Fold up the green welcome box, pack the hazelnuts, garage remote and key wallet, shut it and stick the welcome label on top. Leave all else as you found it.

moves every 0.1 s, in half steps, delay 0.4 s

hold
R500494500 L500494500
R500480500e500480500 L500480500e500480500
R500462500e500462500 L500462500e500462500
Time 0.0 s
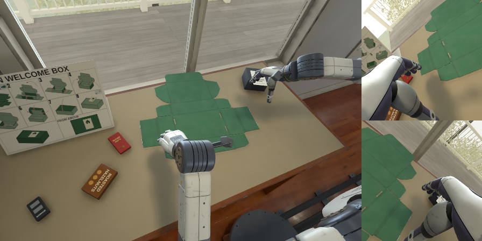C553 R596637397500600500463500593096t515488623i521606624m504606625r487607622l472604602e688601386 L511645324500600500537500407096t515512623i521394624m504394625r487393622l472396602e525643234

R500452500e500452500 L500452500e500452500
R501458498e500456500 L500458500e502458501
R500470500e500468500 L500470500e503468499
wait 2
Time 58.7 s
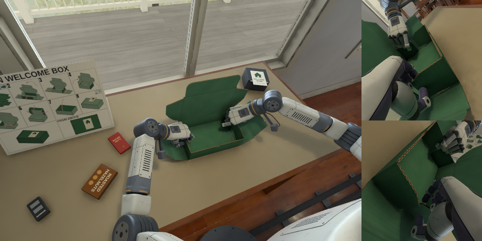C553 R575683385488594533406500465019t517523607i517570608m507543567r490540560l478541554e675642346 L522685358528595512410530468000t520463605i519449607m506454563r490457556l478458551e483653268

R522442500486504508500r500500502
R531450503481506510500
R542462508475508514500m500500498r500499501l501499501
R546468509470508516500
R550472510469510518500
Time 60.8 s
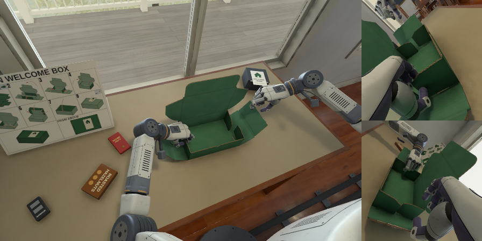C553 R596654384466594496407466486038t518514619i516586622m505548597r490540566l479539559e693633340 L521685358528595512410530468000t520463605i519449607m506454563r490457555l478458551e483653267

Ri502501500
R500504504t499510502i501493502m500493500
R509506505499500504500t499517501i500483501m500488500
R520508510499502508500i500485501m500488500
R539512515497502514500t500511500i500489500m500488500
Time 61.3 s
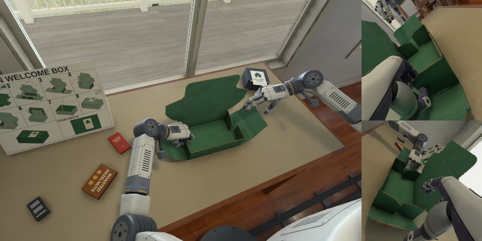C553 R596654384466594496407466486096t516488623i524606624m506606625r490540566l479539559e693633340 L521685358528595512410530468000t520463605i519449607m506454563r490457555l478458551e483653267

R555516519497502518500t500512500i500489500m500488500
R567520521496502522500t500507500i500488500m500488500
R567522521497504525500t500506500i500495500m500490500e533506464
R559528518497504525500t500504500i500496500m500495500
R546534515497502525500m500497500
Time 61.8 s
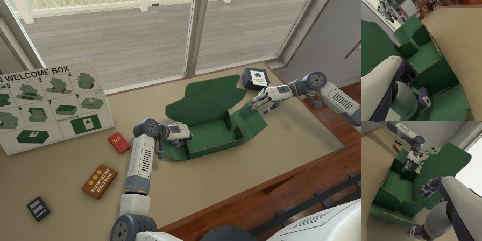C553 R602656386458591495410458487064t515508625i524586626m506588625r490540566l479539559e697634336 L521685358528595512410530468000t520463605i519449607m506454563r490457555l478458551e483653267

R524546509495500524500t500501500
R506556507496500522500t500508499i500494499m500495499r500500498l500500499
R490562503497500520500t500501500i500500499m500499500r500500501l500500501
R479558498497500518500i500501500r500500501l500500501
R466544493498498512500r500500501l500500501
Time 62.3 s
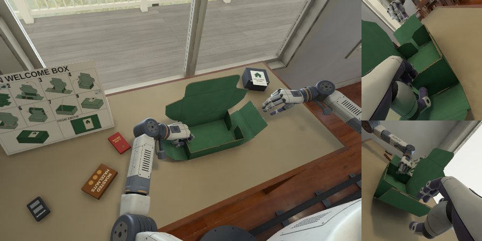C553 R615662389440580494421439490048t515515625i524578626m506578625r490540566l479539559e702639328 L522685358528595512410530468000t520463605i519449607m506454563r490457555l478458551e483653267

R454524491500496506500t500498500
R447502488499496502500e482508508
R441486486500494500500
R440474488501492498500
R439474487500492500500m500501500
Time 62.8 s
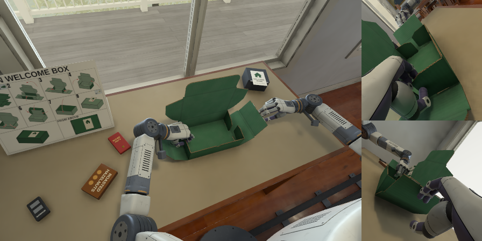C553 R609673388430571491430429491046t515516624i524578625m506577625r490540566l479539560e695649326 L522685358528595512410530468000t520463605i519449607m506454563r490457555l478458551e483653267

R435478486498490499500
R433488485498490499500
R430496486501486498500
R432504487502486494500e458502531
R436512488502486488500e459496534
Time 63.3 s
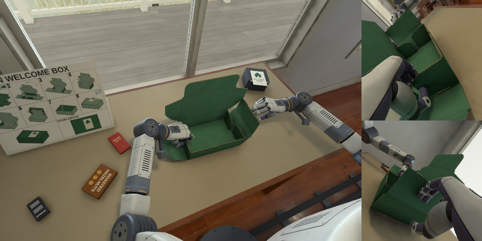C553 R595668383430571487431429486047t515516624i524577625m506578625r490540566l479539560e689650330 L521685358528595512410530468000t520463605i519449607m506454563r490457555l478458551e483653267

R442518489505488482500i500502500e462492532
R450526490506492479500e470490527
R461532491507496475500
R472534496509500471500
R477532498510500469500
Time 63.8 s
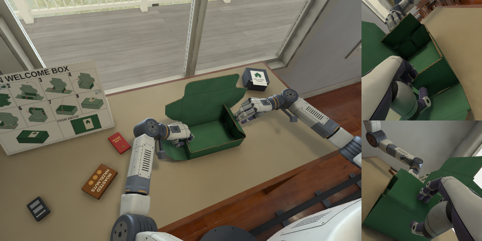C553 R580668379437575481428434477046t515516624i524576625m506578625r490540566l479539560e679650337 L522685358528595512410530468000t520463606i519449607m506454563r490457555l478458551e483653267

R480530497511500466500i500499500
R480526497510500463500
R485516499507502475500t501509500i500497500m500497500r500500499l500500499
R491510501t501511499r500500497l501500497
R497508503501500498500
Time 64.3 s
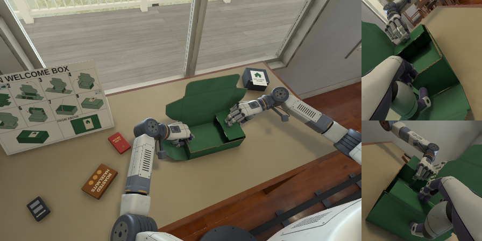C553 R574675378457589486415455471051t515512624i524578625m506578625r490540566l479539560e676646343 L522685358528595512410530468000t520463606i519449607m506454563r490457555l478458551e483653268

Rm500497499r500500497
Rr500501498l500501498
Lt500486492i503513491m500501501
R496506500502500501500i500498500 Lt501479486i505519485
R497508501507500498500 L499524497t501478485i505520484m500501500
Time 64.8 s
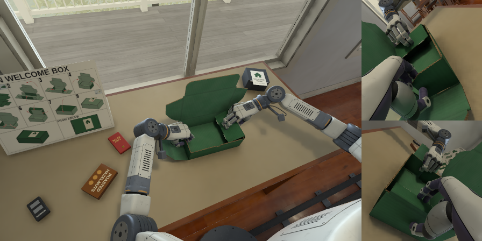C553 R574677378468594490411466470048t515514624i524577625m506577625r490540563l479539557e674643345 L522685358528595512410530468000t520463606i519449607m506454563r490457555l478458551e483653268

R500510500512502496500l500500501 L499522497
R502512501517502496500t500507500r500500501 L499520497
R504512501519502496500 L501518498
R504514501519502496500t500504500i499497500 L501516498
R506514502519502496500t500505499i499495499m500497500 L501514498
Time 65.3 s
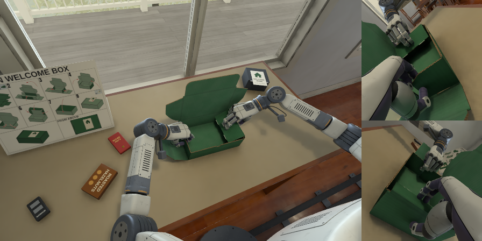C553 R574678378469595495410469469046t515516624i524577625m506576625r490541562l479540556e676643345 L522685358528595512410530468000t520463606i519449607m506454563r490457555l478458551e483653267

R506514502519502495500i500494499m500497500 L501512498
R507512503519502495500t500504500m500497500 L501510498
R507512503519502495500i500495500m500498500 L501506498
R508512501519502495500t500504500i500497500m500498500 L501504498
R508512501517502496500t500504500i499496500m500498500
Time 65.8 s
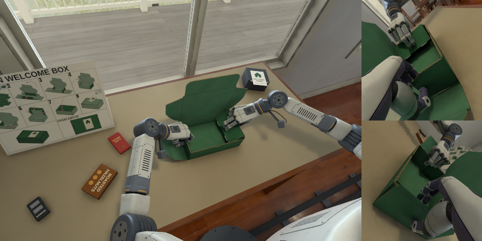C553 R575680378472595511409477466037t515522624i523574625m506573625r490541563l478540557e679642343 L521684358528595512410530467000t520463606i519449608m506454563r490457556l478458551e482653268

R506512502512502496500t500504500i499496500m500497500 L501504498
R506512502508500497500t500503500i499495500
R506510502t500503499i500494499m500497499
Rt500503499i500494499m500497499
Rm500497500
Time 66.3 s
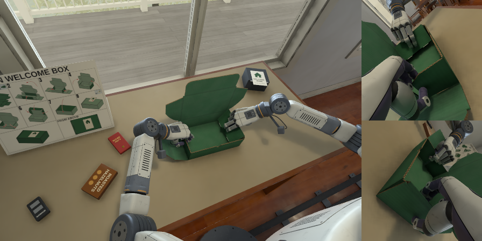C553 R576681378476594525408486464030t515527624i524573625m506570625r490541563l478540557e682641342 L521684357528595511410530467000t520463606i519449608m506454563r490457556l478458551e482653268

R499500502500500500500 L499500502500500500500
hold
Rt500503499i499494499
R502502501t500505499m500497499
Rt500507499i499494499
